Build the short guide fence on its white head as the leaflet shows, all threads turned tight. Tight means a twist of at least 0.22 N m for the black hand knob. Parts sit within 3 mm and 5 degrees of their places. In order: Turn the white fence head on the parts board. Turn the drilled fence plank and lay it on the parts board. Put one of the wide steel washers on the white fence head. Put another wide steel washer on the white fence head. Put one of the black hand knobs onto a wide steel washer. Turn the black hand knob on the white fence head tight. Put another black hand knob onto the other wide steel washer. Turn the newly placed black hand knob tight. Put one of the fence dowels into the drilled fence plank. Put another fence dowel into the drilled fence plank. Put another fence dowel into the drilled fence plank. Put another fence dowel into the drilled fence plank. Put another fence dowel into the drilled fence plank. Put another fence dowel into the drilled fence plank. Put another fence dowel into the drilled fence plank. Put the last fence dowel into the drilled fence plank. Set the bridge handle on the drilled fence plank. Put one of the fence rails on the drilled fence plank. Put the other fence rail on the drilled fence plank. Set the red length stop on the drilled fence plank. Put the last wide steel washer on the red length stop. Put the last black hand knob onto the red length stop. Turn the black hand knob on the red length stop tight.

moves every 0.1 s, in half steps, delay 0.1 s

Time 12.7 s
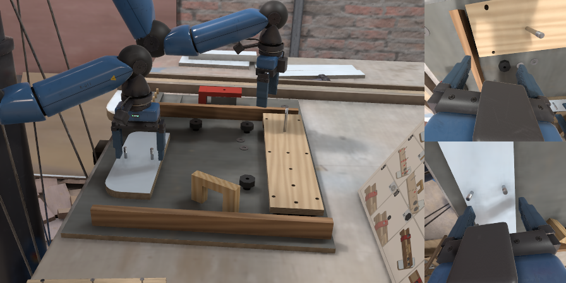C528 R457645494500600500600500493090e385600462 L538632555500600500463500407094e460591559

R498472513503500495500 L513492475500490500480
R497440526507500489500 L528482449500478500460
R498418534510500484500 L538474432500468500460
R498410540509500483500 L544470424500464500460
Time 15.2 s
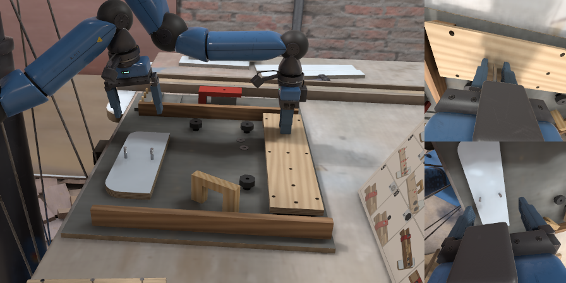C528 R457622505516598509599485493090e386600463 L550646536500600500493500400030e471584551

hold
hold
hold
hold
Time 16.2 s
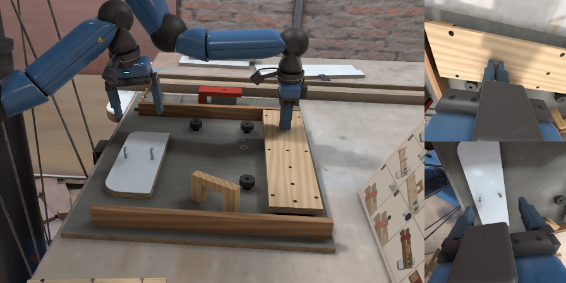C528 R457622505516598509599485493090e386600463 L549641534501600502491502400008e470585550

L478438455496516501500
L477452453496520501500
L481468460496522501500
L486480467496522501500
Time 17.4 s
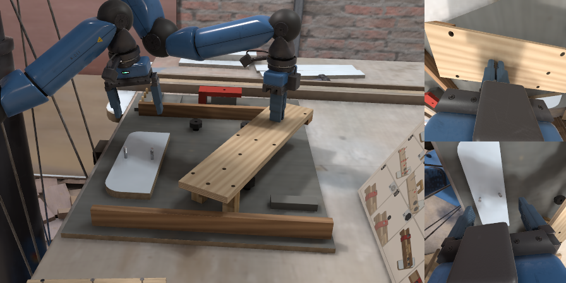C528 R457622505516598509599485493090e386600463 L540629514500600500445500416008e466586543

L490496482496520501500
L490496482497522503500
L490496482497522503500
L491496484497522503500
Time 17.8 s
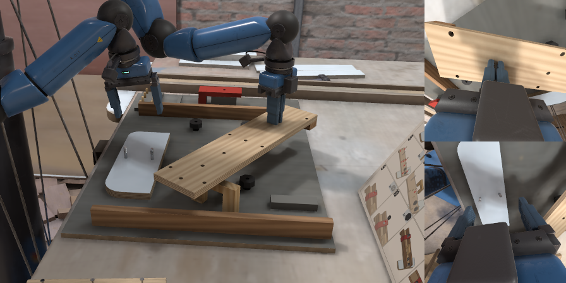C528 R457622505516598509599485493090e386600463 L538629511500600500432500427008e466586542

L491496484497522503500
L491496486497522503500
L494496487496520501500
L491496486499520502500
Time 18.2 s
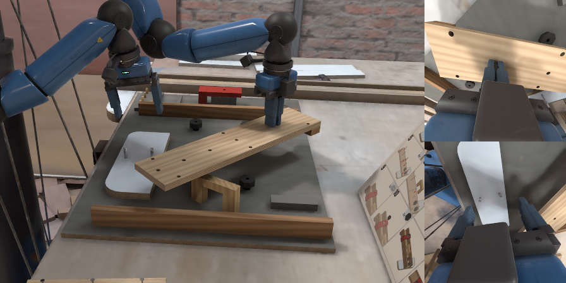C528 R457622505516598509599485493090e386600463 L537629507500600499420500439008e465586541

L491496486499522502500
L491498486497522503500
L492500488497522503500
L492500488499522502500
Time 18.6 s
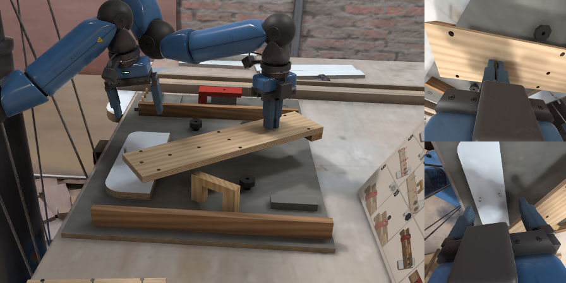C528 R457622505516598509599485493090e386600463 L535630504500600499411500454008e465586540

L492500488499522502500
L492502488499522504500
L493504490499520504500
L495504489499520502500
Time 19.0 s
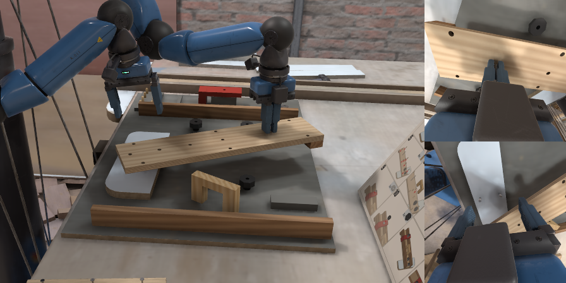C528 R457622505516598509599485493090e386600463 L534631502500600500405500470008e464586539

L493504490499522502500
L493506490499522504500
L493506490499522504500
L492506488499522502500
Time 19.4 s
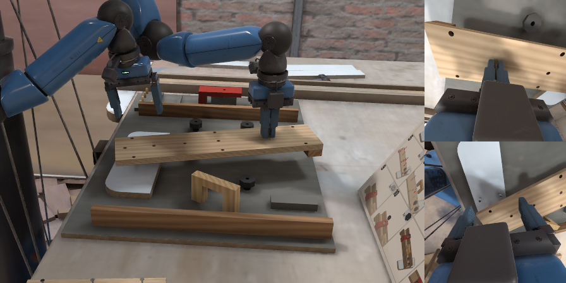C528 R457622505516598509599485493090e386600463 L533633499500600500401500487008e463586538

L493508490499520502500
L493506492499520504500
L493504492499518504500
L496504493499514504500
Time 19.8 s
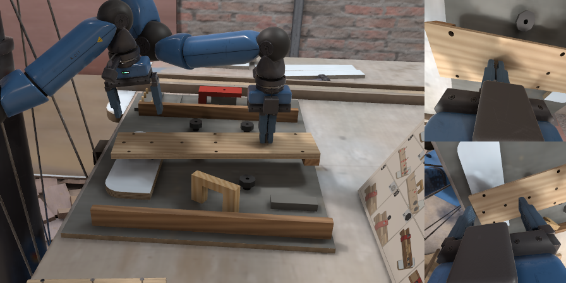C528 R457622505516598509599485493090e386600463 L532636497500600499400500502008e463587537

L496502495501510504500
hold
hold
hold
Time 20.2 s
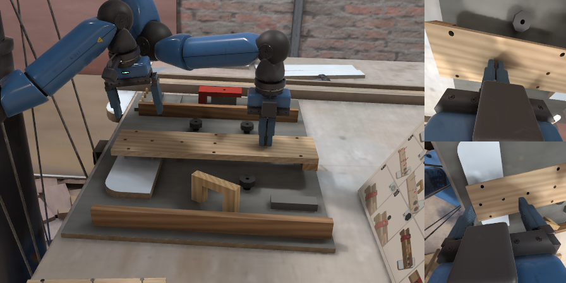C528 R457622505516598509599485493090e386600463 L532636497500600500400500507008e463586537

hold
hold
L496494499
hold
L496496501
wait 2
L498496501499502504500
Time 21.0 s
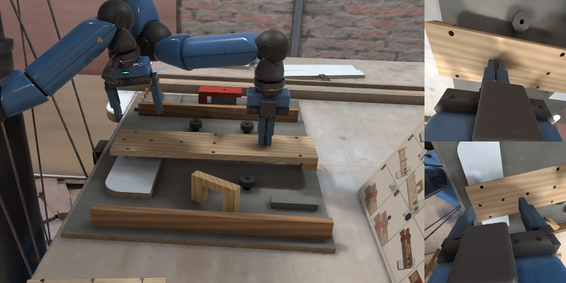C528 R457622505516598509599485493090e386600463 L531636497500600500400500507008e463587537

hold
hold
L496494499
hold
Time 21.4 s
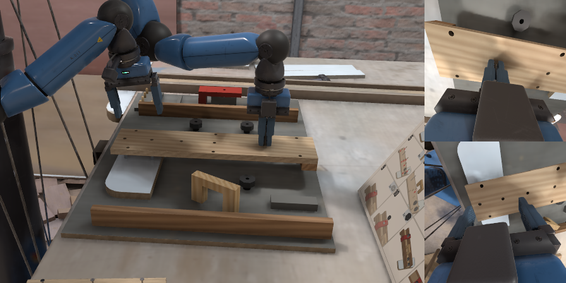C528 R457622505516598509599485493090e386600463 L531636497500600500400500507008e463587537

hold
L498496501501502504500
hold
hold
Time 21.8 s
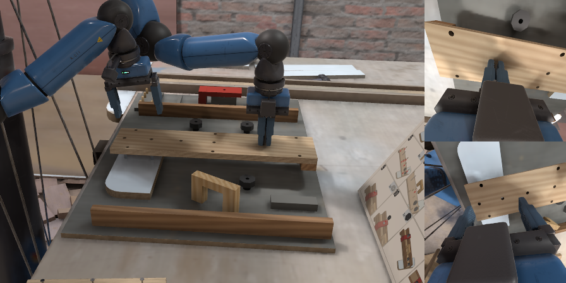C528 R457622505516598509599485493090e386600463 L531636496500600500400500508008e463587537

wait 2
L497500497
L496504495
L497504497
L498504499
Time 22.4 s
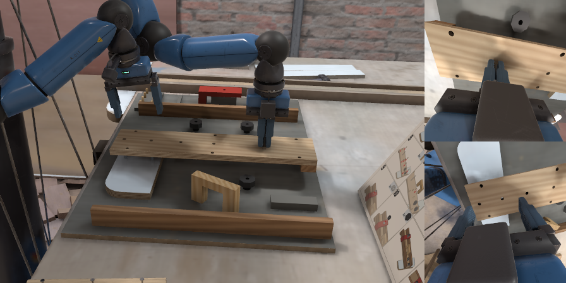C528 R457622505516598509599485493090e386600463 L531637496500600500400500508008e462587537

L498504501
L498506501
L498508501
L498506501
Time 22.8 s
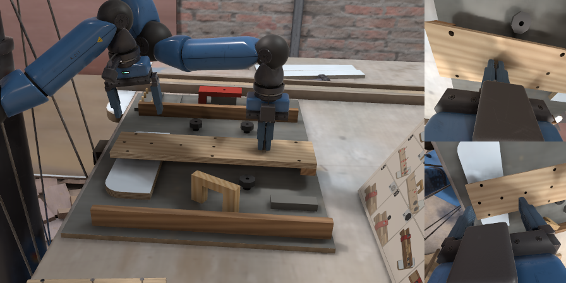C528 R457622505516598509599485493090e386600463 L531639496500600500400500508008e462587537

L496502501
hold
L498496501
hold
L498498501
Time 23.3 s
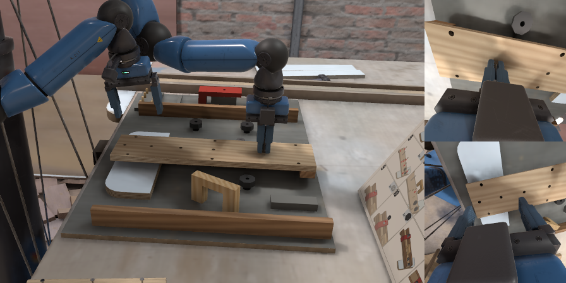C528 R457622505516598509599485493090e386600463 L531641496500600500400500508008e462587537

L498508501
L499518502
L499520502
L499518502501498504500
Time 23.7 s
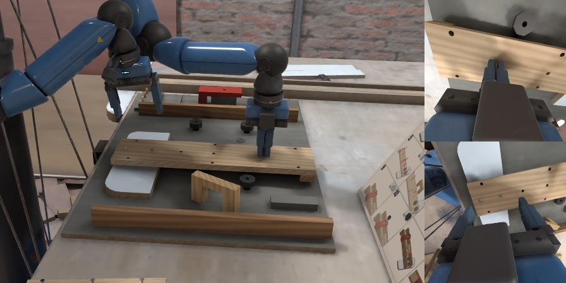C528 R457622505516598509599485493090e386600463 L531645496500600500400500508008e462587537

hold
L498498501
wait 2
R491504469499500502500 L498500501499500498521
R482510434497500503500
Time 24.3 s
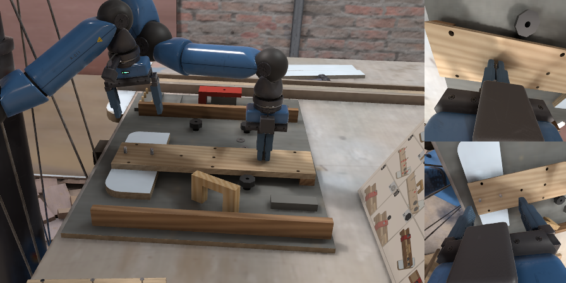C528 R456622502515598509599486493090e384600462 L531646496500600500400500507008e462587537

R475516405495500504500 L498500499500500500500
R471518385494500506500
R469518378492502507500
R471518379492502507500 L500496500
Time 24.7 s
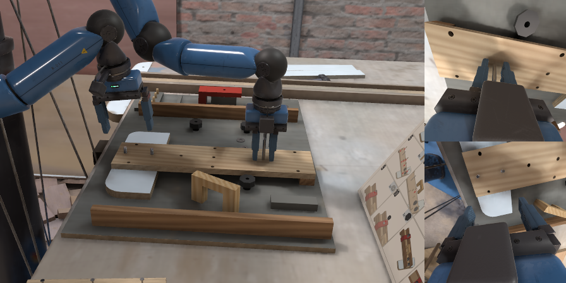C528 R451625482511599506599489493090e372599458 L531646496500600500400500507029e462587537

R472518383492500507500 L501472502
R472518389492500507500 L501444502
R477514413493500504500 L500422500
R484510440494500502500 L502414506
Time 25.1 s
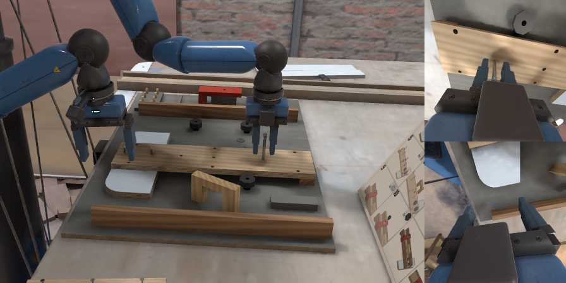C528 R444629457507600501600493493090e365598462 L531638496500600500400500507029e462587537

R490506467 L509436537500496500500
L518470574500490500500
L527498601501488502500
R502498501 L531514614501486502500
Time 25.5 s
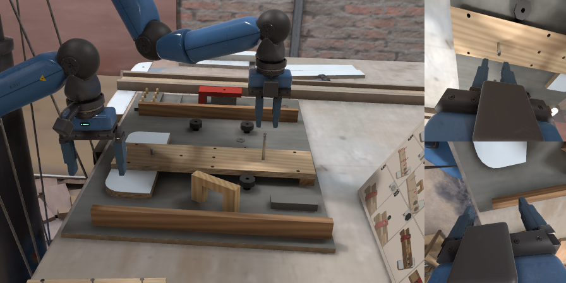C528 R443630451506600500600494493090e365598463 L535627510500600500400500501029e464587542

L531522616500486500500
L531522616500486500503
L529522615502486499500
L529522615502486499500
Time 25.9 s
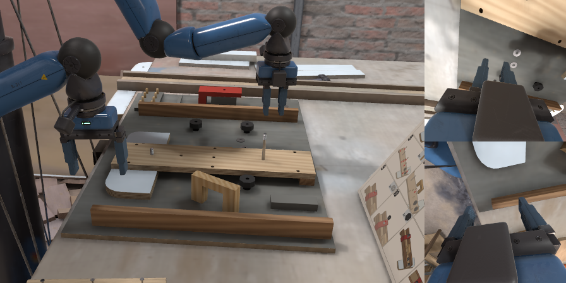C528 R443630451506600499600494493090e365598463 L541631533500600499400500492029e465588552

L531522614500486500500
L531520614500486500500
L531520616502486499500
L531522614502486499500
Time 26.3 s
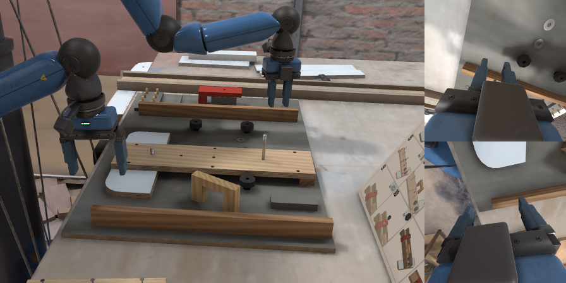C528 R443630451506600499600494493090e365598463 L548636559500600499402499481032e470586561

L528526613502486499500
L530532610501486498503
L530540606501488498500
L526544597502488499500
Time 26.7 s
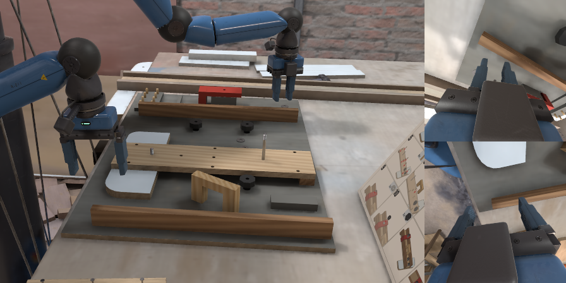C528 R443630451506600499600494493090e365598463 L555643584500600499404500471032e477580572

L520536573502490499500
L515524548
L507512523499498498500
L502502506
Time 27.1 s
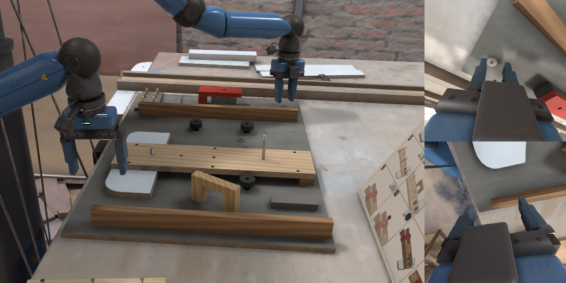C528 R443630451506600499600494493090e365598463 L559650598500600500406500465035e483574578

hold
hold
hold
hold
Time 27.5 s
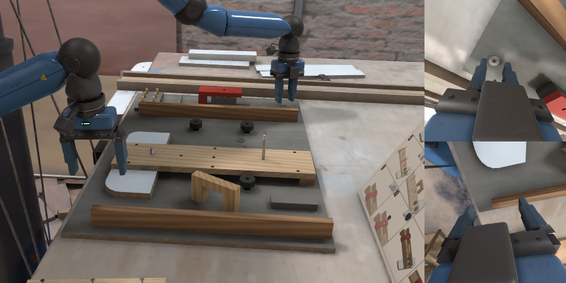C528 R443630451506600499600494493090e365598463 L559650598500600499406500465035e483574578

L502500499
L504500499
hold
hold
hold
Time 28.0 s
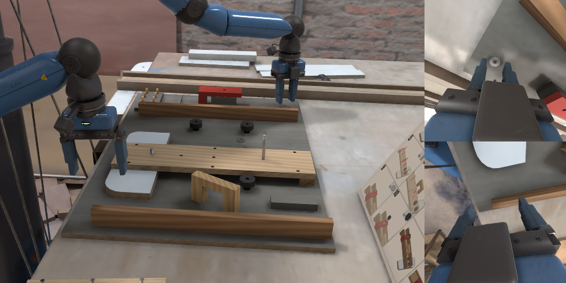C528 R443630451506600499600494493090e365598463 L559651598500600499406500465035e484573578

L500516500
L501528502
L501522502502500501500
L500512500
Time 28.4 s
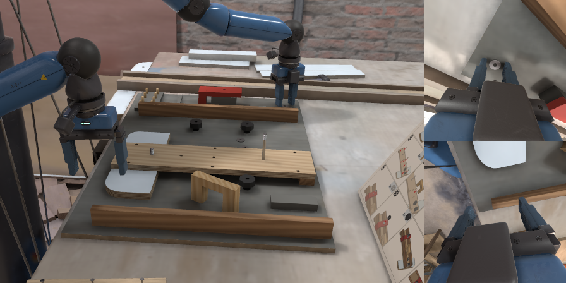C528 R443630451506600499600494493090e365598463 L559655598500600500406500465035e486571578

L499504498500500500500
hold
hold
hold
L500500500500500500466
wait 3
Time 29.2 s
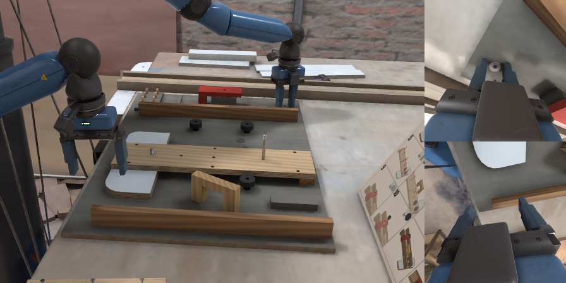C528 R443630451506600499600494493090e365598463 L559655598500600500406500465035e486570578

hold
hold
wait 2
L500498500
L500494500
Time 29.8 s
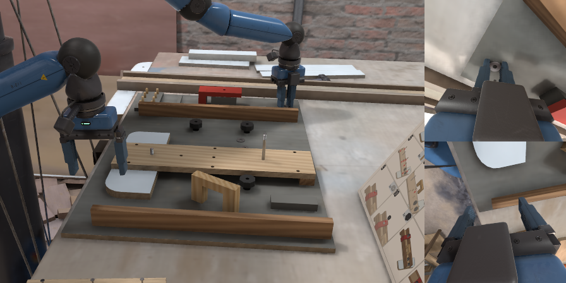C528 R443630451506600499600494493090e365598463 L559655598500600500406500465023e486571578

L494480494
L480460483
L460452466500498500500
L442456449
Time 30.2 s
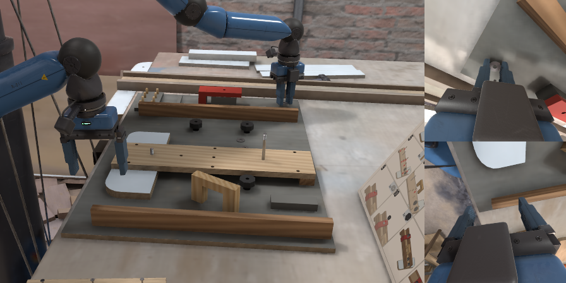C528 R443630451506600499600494493090e365598463 L557649596500600500406500465023e478579575

L431462438
L419468428
L410476419
L407486416499498502500
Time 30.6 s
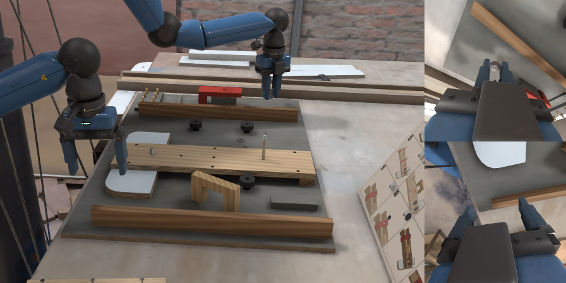C528 R443630451506600499600494493090e365598463 L540641581501600501407501464023e459592567

L405492416
L405496414
L405498414
L407498414498498501500
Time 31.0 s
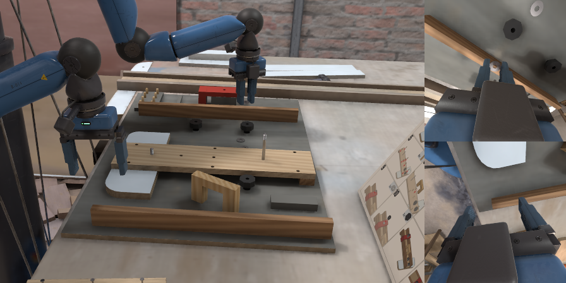C528 R443630451506600499600494493090e365598463 L519639563500600501407501463023e439598561

L405498414
L405498416
L407498416
L407498414
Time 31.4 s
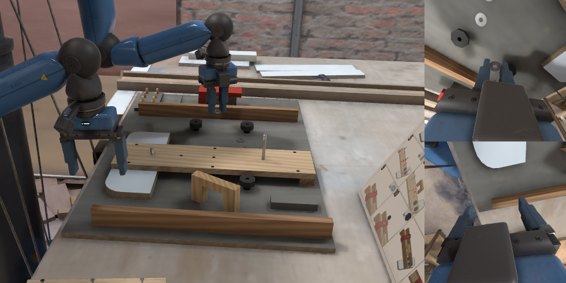C528 R443630451506600499600494493090e365598463 L499639544501600500407501462023e421600561

L405500414499498502500
L405498414
L405498414
L405498416498498501500
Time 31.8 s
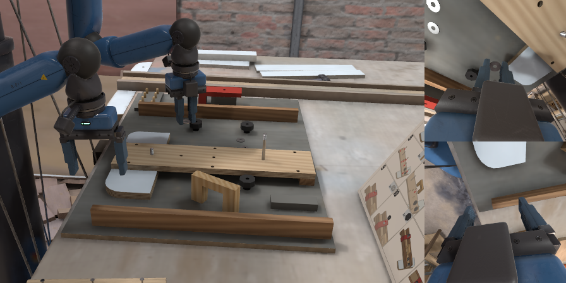C528 R443630451506600499600494493090e365598463 L478638526500600501408501461023e412599568

L407498416
L407498416
L413498420
L431500438
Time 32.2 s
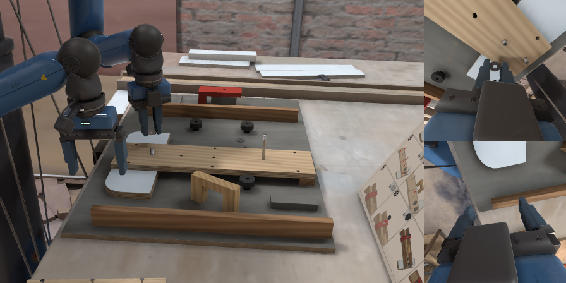C528 R443630451506600499600494493090e365598463 L457638508501600501408501461023e415599572

L451500456
L474500477
hold
hold
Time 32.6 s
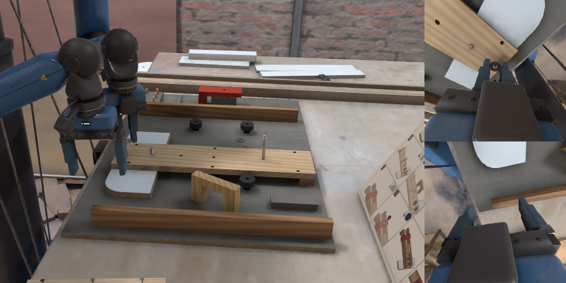C528 R443630451506600499600494493090e365598463 L448638500500600500408500461023e418599571

hold
L493512511
L487522519
L491520511
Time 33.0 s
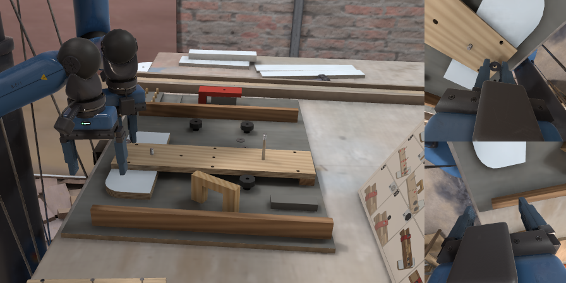C528 R443630451506600499600494493090e365598463 L447641502500600500408500461023e416599574

L497514503
L500510500
L500508500
R500500500 L500508500
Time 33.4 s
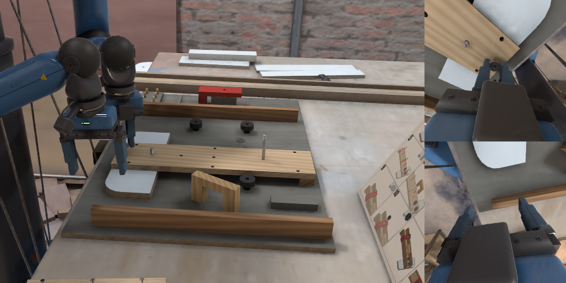C528 R443630451506600499600494493090e365598463 L446643502500600500408500461023e416598575

L500510500
L500510500
hold
hold
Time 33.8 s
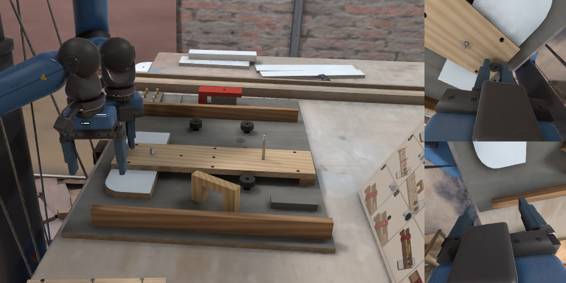C528 R443630451506600499600494493090e365598463 L447644502500600500408500461023e416598575

L500490500
L502474499
L508470491
L511476482
